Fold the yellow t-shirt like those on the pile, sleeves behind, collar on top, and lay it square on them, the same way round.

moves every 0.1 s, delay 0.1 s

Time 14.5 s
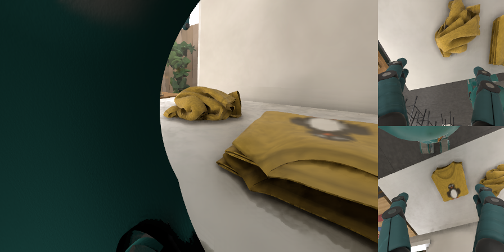C520 R535446265501600501448500585126t500425646i512574647m488574647e585423222 L487471356500600499552500415126t500575645i512426647m488426647e423413317 E558520

hold
R500498500 L500498500
R499493500e499493499 L500493500e497498503
R499485499e498485498 L499486500e495493505
R499479499501500499500e497479497 L499479500500500499500e495488506
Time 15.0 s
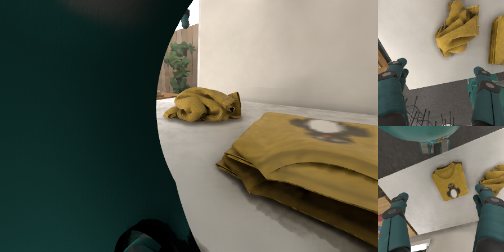C520 R534445265501600501448500585126t500425646i512574647m488574647e584422221 L486470356500600500552500415126t500575645i512426647m488426647e421415318 E558520

R499475499e495476497 L500474499e495485505
R499474500e495476497 L500473499501500500500e496484505
R499476500e495477497 L499476500501500500500e497483505
R499478500e496478497 L500479500e497483505
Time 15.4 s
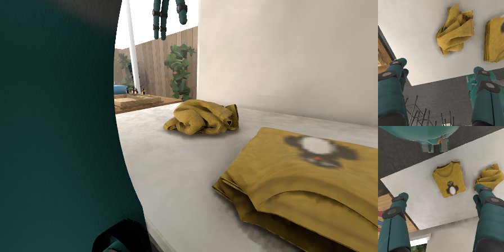C520 R533443264502600501448500585126t500425646i512574647m488574647e580421219 L485468355501600501552500415126t500575645i512426647m488426647e419417320 E558520

R500479499500500499500e496478496 L499479500e497482505
R500479499e496478495 L499478500e496482505
R499479499e495478495 L500478500e496483506
R499479500e495479495 L500479500500500499500e496484506
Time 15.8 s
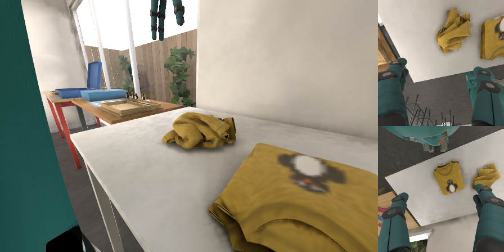C520 R531444263503600501448500585126t500425646i512574647m488574647e577422216 L484469355501600501552500415126t500575645i512426647m488426647e416420321 E558520

R499480500e495480494 L500480500e495485507
R499480500e494479493 L499480500e496486509
R500480500e493479492 L500480499e496488511
R501480500e492480491 L500480500e498492514
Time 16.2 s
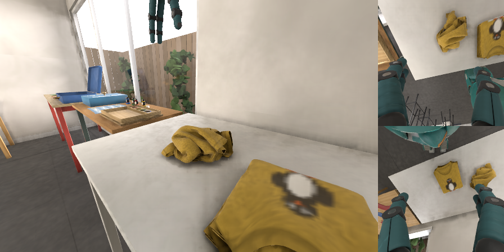C520 R530447262503600501448500585126t500425646i512574647m488574647e573425213 L483472354502600500552499415126t500575645i512426647m488426647e413426324 E558520

R502483501e491482490 L501483501500500501500e500500519
R503491502500500501500e491486488 L502491501500500502500e503513525
R504498503499500502500 L503499502499500502500e505517521
R504502502 L502503502
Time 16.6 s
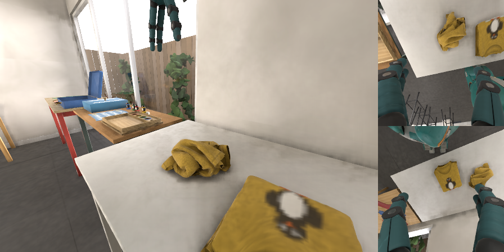C520 R530454263501600501448500585126t500425646i512574647m488574647e568430208 L482479354500600500552500415126t500575645i512426647m488426647e413442333 E558520

R503504501
hold
hold
E438500
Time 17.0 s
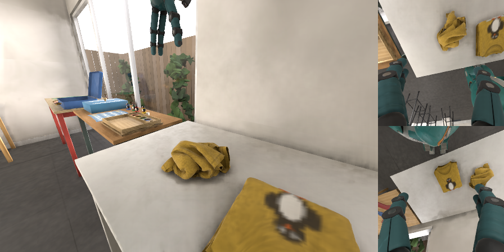C520 R531454263501600500448500585126t500425646i512574647m488574647e569431209 L483480354500600499552500415126t500575645i512426647m488426647e414442333 E558520

L500499500
hold
hold
hold
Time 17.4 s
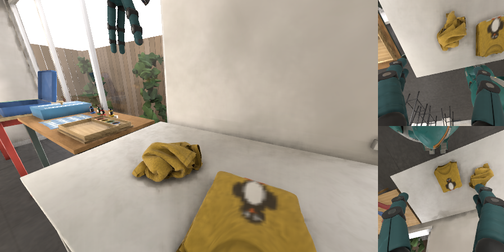C520 R523454269501600500431500572126t500425646i512574647m488574647e571431224 L456480348500600499569500428126t500575645i512426647m488426647e393442313 E546520

hold
hold
R500500500 B500501501
B499504503
B498509505
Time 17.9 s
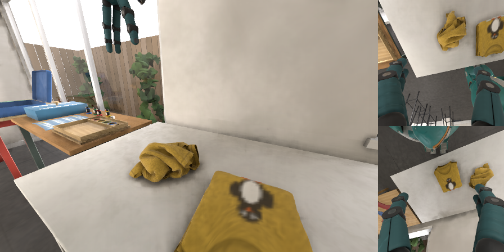C520 R522454269501600501431500572126t500425646i512574647m488574647e571431224 L456480348500600499569500428126t500575645i512426647m488426647e393442313 E546520

B497513507
B495517510
B494521513
B493525515
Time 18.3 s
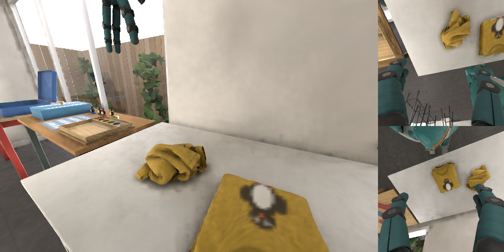C520 R522454269500600501431500572126t500425646i512574647m488574647e570431226 L456480348500600499569500428126t500575645i512426647m488426647e391442313 E546520

B493528516
B492530518
B491532519
B491535521
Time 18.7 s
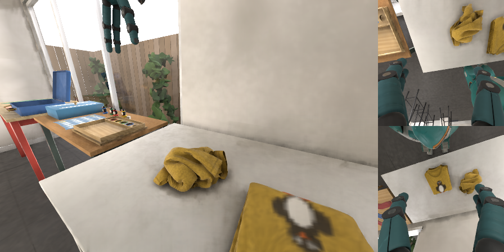C520 R522454269501600501431500572126t500425646i512574647m488574647e570431226 L456480348500600499569500428126t500575645i512426647m488426647e390442313 E546520

B491537522
B490537523
B489538522
B489538522
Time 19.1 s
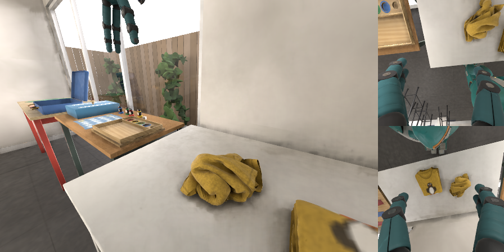C520 R522454269501600500431500572126t500425646i512574647m488574647e569431226 L456480348500600499569499428126t500575645i512426647m488426647e390442313 E546520

B490537522
B490536523
B491535521
B491533520
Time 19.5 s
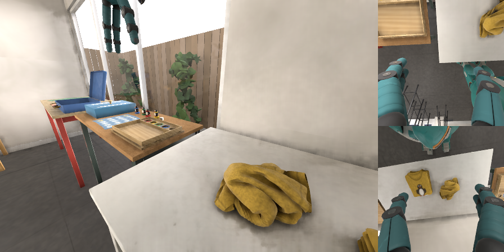C520 R522454269501600501431500572126t500425646i512574647m488574647e570431226 L456480348500600499569499428126t500575645i512426647m488426647e391442313 E546520

B492531518
B493528517
B494525515
B494522513
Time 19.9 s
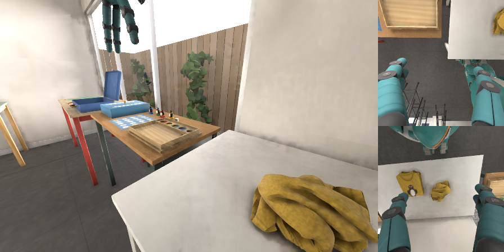C520 R522454269501600501431500572126t500425646i512574647m488574647e570431225 L456480348500600499569499428126t500575645i512426647m488426647e392442313 E546520

B495518511
B496513508
B498509506
B499505503
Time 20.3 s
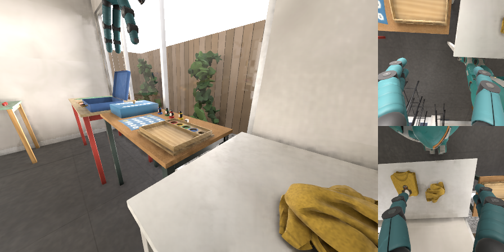C520 R522454269501600501431500572126t500425646i512574647m488574647e571431225 L456480348500600499569499428126t500575645i512426647m488426647e393442313 E546520

hold
hold
hold
hold
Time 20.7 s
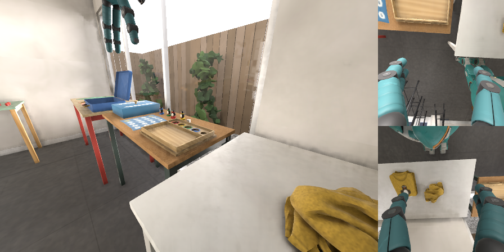C520 R522454269501600501431500572126t500425646i512574647m488574647e571431224 L456479348500600499569500428126t500575645i512426647m488426647e393442313 E546520

hold
E499500
E485506
E456517
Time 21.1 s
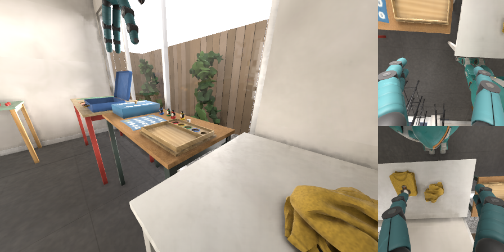C520 R522454269501600501430500572126t500425646i512574647m488574647e571431225 L455479348500600499570500428126t500575645i512426647m488426647e393442312 E546520

E422531
E392542
E376548
E377548
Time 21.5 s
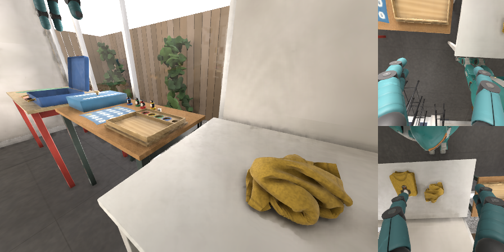C527 R507451276500600501411500545126t500425646i512574647m488574647e568428250 L418476327500600499589500455126t500575645i512426647m488426647e370439273 E526528

E395541
E428528
hold
hold
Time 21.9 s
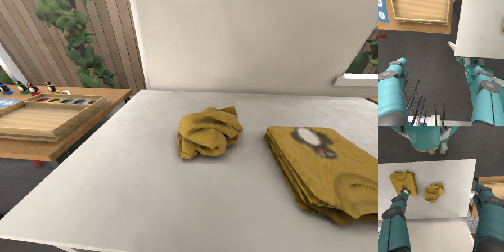C537 R486448276500600501400500503126t500425646i512574647m488574647e552424278 L383473286500600499600500496126t500575645i512426647m488426647e363435217 E502537

hold
hold
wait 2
Rt500501500i500499500m500499500
R504503503500503500500t500509500i500491500m500491500
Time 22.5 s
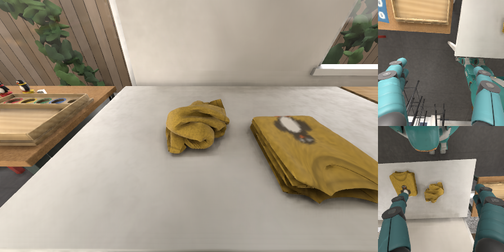C538 R484447276500600501400500500126t500425646i512574647m488574647e551424280 L381472283500600499600500500126t500575645i512426647m488426647e363435213 E500538

R508507507499508501500t500512500i500488500m500488500e514499500
R512512511498512502500t500511500i500489500m500489500e523498500
R515514513498515502500t500508499i500490499m500490499e525503501
R517516515498517502500t500507500i500489500m500489500e524509504
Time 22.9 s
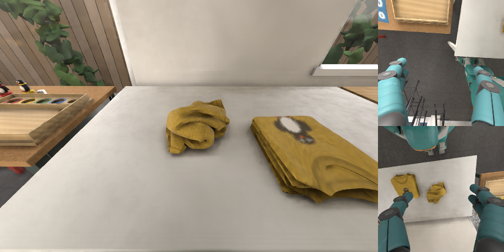C538 R488451279498600499401498513107t500437646i512561647m488561647e559424281 L381472283500600499600500500126t500575645i512426647m488426647e363435213 E500538

R516515515498517502500t500506500i500489500m500489500
R516517515497516502500t500506500i500488500m500488500
R516515514498516503500t500507500i500489500m500489500
R516515514498517502500t500508500i500489500m500489500
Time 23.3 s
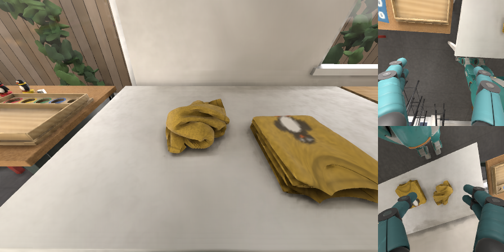C538 R495458286494600497407496538086t500445646i512548647m488548647e569429282 L381472283500600500600500500126t500575645i512426647m488426647e363434213 E500538

R516516514498517502500t500508500i500488500m500488500
R515516514498517502500t500508500i500495500m500495500
R515516513498516502500t500509500i500495500m500495500
R514516513498516502500t500509500i500497500m500497500
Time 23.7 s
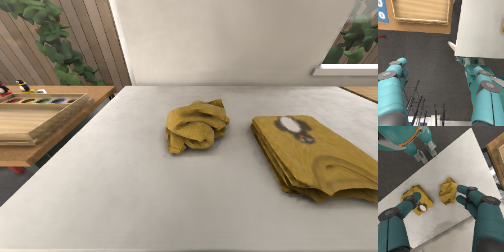C538 R502465292490599496420495560067t500454646i512537647m488537647e578434282 L381472283501600500600499500126t500575645i512426647m488426647e363434213 E500538

R514517513497517502500t500510500
R514517513497517502500t500505499i500494499m500494499
R513516513498516502500t500502500i500499500m500499500
R513516513498517502500t500506499i500495499m500495499e518507495
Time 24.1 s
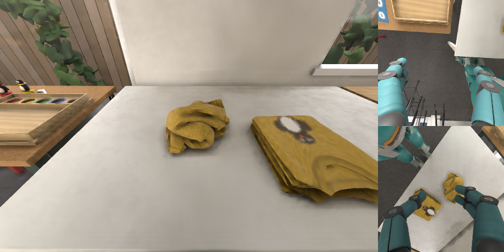C538 R508472297485599495438495578053t500463645i512533646m488533646e585439281 L381472283501600500600499500126t500575645i512426647m488426647e363434213 E500538

R513516513498517502500t500501500i500501500m500501500e517506494
R512517512498517502500t500501500
R511517512498516502500
R511518512498516502500
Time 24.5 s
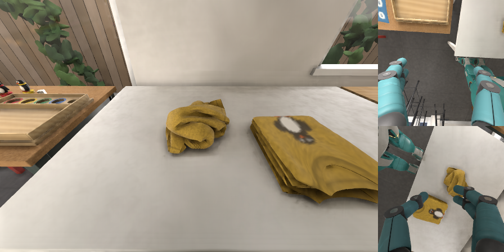C538 R513479303481598496460496591050t500465645i512533646m488533646e592443279 L382472283501600500600499500126t500575645i512426647m488426647e363435213 E500538

R510517512498517502500
R509516511498517503500
R509516511498516503500
R509517511498516502500e510513497
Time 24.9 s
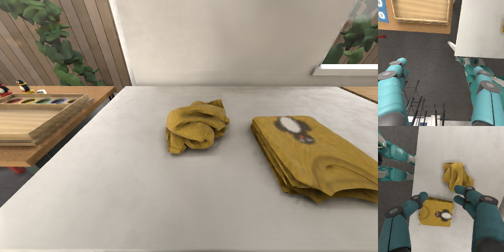C538 R517486308476597498484498599051t500465645i512533646m488533646e597447277 L381472283501600500600499500126t500575645i512426647m488426647e363435213 E500538

R508518511497517502500
R508517511495516503500
R508517512494515503500
R507517511493514503500
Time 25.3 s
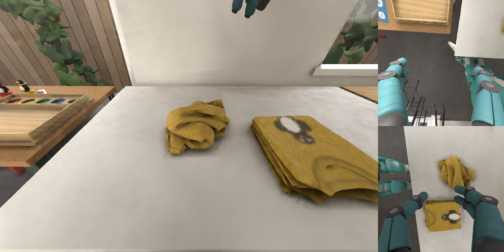C538 R520494313472596498508504600051t500465645i512533646m488533646e600452276 L381472283500600500600500500126t500575645i512426647m488426647e363435213 E500538

R507518511492515503500
R507518511492515504500
R507518511493515504500
R507517510493515503500
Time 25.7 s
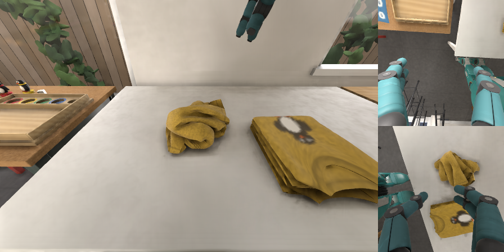C538 R523502318466594494529517594051t500465645i512533646m488533646e602457275 L381472283500600500600500500126t500575645i512426647m488426647e363435213 E500538

R507517510493514503500
R507518510493514504500
R507518510492515504500
R507518510492515503500
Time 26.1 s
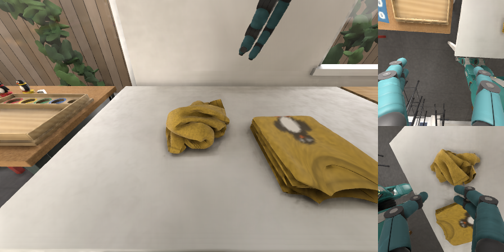C538 R526509322459591491547529583051t500465645i512533646m488533646e603462275 L381472283500600500600500500126t500575645i512426647m488426647e363435213 E500538

R506518510493515503500
R505518509493515504500
R506519508493515504500
R506519509493514503500
